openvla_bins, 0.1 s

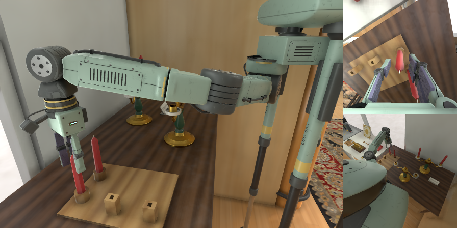R -247 121 513, 1 92 38, -76 -25 61, 44. Base. Camera 440, 0 -92 -38

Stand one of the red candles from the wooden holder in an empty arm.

128 131 129 128 128 128 66 128 128 128
